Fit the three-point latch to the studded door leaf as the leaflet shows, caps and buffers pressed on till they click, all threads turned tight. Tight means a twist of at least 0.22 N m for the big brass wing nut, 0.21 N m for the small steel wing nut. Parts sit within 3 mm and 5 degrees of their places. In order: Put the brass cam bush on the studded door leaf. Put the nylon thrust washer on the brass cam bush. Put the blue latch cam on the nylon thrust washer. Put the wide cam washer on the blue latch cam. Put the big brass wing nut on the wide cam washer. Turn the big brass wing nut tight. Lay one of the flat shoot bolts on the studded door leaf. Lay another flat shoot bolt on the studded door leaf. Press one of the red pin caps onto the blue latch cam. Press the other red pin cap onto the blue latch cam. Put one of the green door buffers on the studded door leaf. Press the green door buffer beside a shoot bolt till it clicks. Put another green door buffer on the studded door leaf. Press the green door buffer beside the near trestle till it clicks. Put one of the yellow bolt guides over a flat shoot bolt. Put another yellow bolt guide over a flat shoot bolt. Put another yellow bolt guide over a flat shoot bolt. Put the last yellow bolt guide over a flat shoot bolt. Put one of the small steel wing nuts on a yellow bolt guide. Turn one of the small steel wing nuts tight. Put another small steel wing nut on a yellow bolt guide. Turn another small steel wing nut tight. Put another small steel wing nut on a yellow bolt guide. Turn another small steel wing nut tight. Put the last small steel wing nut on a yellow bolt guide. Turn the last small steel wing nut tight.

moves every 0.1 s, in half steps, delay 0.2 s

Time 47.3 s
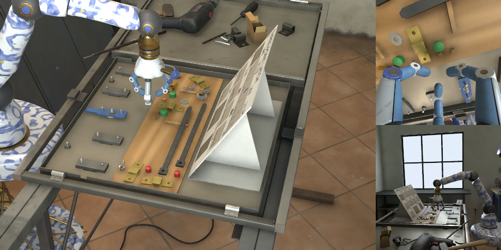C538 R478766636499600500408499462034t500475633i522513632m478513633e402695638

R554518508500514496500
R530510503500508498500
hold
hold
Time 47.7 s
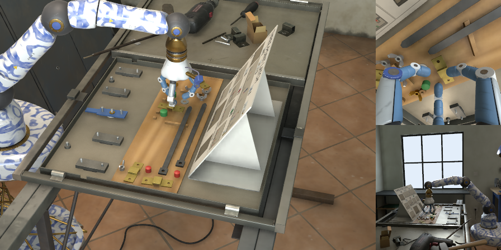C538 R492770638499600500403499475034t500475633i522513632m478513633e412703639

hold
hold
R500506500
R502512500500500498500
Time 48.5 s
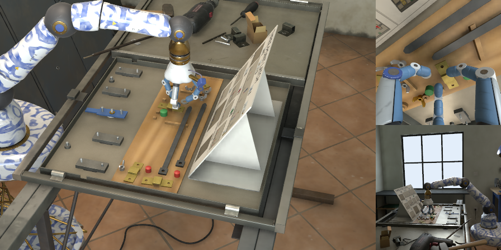C538 R494773637501600500403501476034t500475633i522513632m478513633e413704639

R498506494
R495502488
R495500484
R495500486
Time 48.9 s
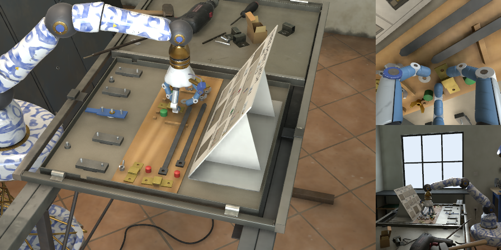C538 R494775637501600500403501476034t500475633i522513632m478513633e413705639

R498500492
hold
hold
hold
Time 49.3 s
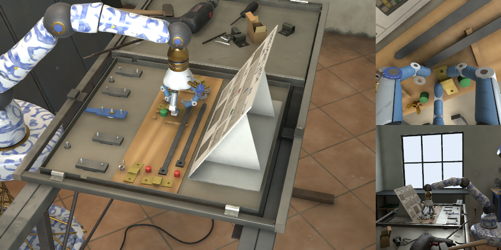C538 R493775635501600500403501476034t500475633i522513632m478512633e412704638

hold
R498494502
R498488502
R498484502
R498482502
R500476500
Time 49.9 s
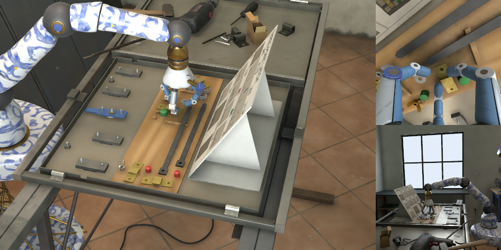C538 R493774635501600500403501476034t500475633i522513632m478513633e412704638

R500470500500498500500
R500480502500486502500
R502490506500472500500
R506500510500454500500e506506490
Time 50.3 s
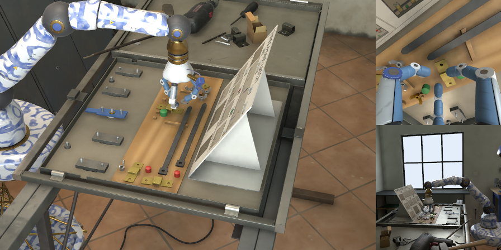C538 R493769635501600500403501475034t500475633i522513632m478513633e412703639

R509498512500438500500
R509500514500422500500
R509500516500412500500
R509500516500408500500
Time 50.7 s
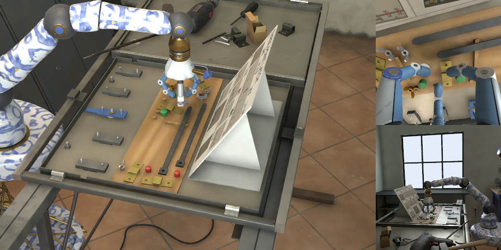C538 R494768638500600500424500435034t500475633i522513632m478513633e413705637

R511500516500408500500
R511500518500408498500
R509500518500410500500
R509502516500416500500
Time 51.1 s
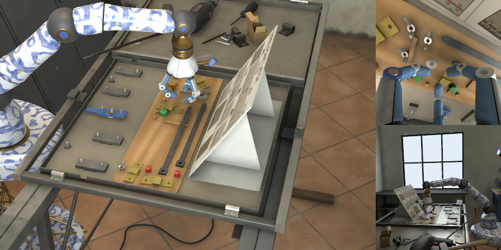C538 R496768641500600500480500402034t500475633i522513632m478513633e415707636

R509506512500428500500
R506510510500444500500
R504512506500462500500
R502510504500480500500
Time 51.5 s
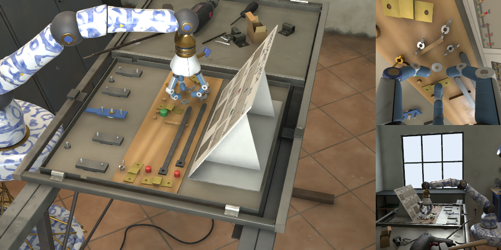C538 R498769644500600500528500404034t500475633i522513632m478513633e417709636

hold
hold
hold
hold
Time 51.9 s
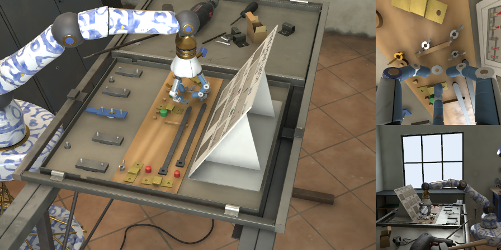C538 R498771644500600500541500409034t500475633i522513632m478513633e418710635

R500506502500498500500
R500514502
R500520502500498500500
R500522500
R500520500
